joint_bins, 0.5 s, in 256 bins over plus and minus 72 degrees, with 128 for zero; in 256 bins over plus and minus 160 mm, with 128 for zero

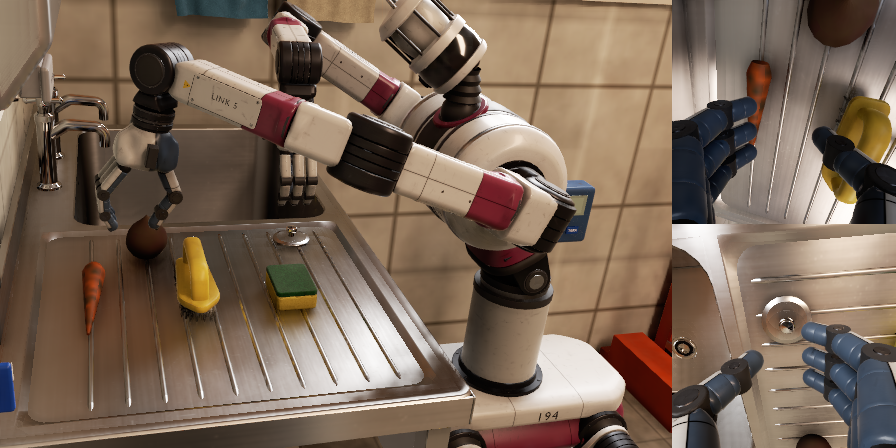R joints 149 19 86 104 -59 -89 -6, 514 -10 989, 0 1 -100, 0 100 1, 32, tips 0 -27 144, 23 23 146, 0 23 146, -23 23 146. L joints 141 14 82 50 -78 -93 39, 796 137 1016, 20 -1 -98, -98 -7 -20, 47, tips 0 34 145, 23 -31 146, 0 -31 146, -23 -31 146. Torso joints 66. Camera 832 1252 1512, -28 -87 -41, -96 27 8

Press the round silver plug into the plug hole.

128 128 128 128 128 128 128 70 128 126 128 128 130 128 128 130 128 128 130 128 121 115 126 94 128 131 94 98 128 129 128 128 128 128 128 128 128 128 128 128 128
